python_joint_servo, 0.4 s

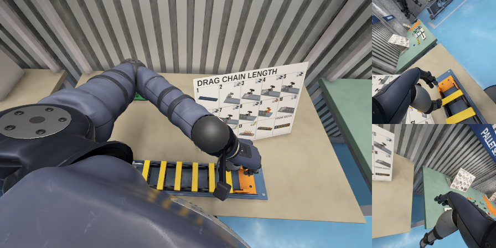R joints 80 98 -69 120 -98 65 -155, 441 -440 310, 0 0 -100, 100 0 0, 96, tips 15 -12 123, 21 106 124, 4 106 125, -13 107 122, -28 104 102. L joints 61 30 -87 141 37 -78 50, 297 -22 163, 0 0 -100, -53 85 0, 36, tips 14 -22 125, 24 -72 126, 7 -72 125, -10 -41 66, -21 -39 60. Torso joints 804. Base. Camera 107 37 640, 43 28 -86, 55 -84 0
right.servo_j([1.389, 1.706, -1.203, 2.087, -1.715, 1.127, -2.707])
right.gripper.move(0.096)
right.move_thumb(0.015, -0.012, 0.123)
right.move_index(0.021, 0.106, 0.124)
right.move_middle(0.004, 0.106, 0.125)
right.move_ring(-0.013, 0.107, 0.122)
right.move_little(-0.028, 0.104, 0.102)
left.servo_j([1.061, 0.519, -1.511, 2.460, 0.642, -1.356, 0.869])
left.gripper.move(0.036)
left.move_thumb(0.014, -0.022, 0.125)
left.move_index(0.024, -0.072, 0.126)
left.move_middle(0.007, -0.072, 0.125)
left.move_ring(-0.010, -0.041, 0.066)
left.move_little(-0.021, -0.039, 0.060)
torso.move(0.804)
base.move(0.000, 0.000, 0.000)

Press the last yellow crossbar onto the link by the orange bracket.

finish()
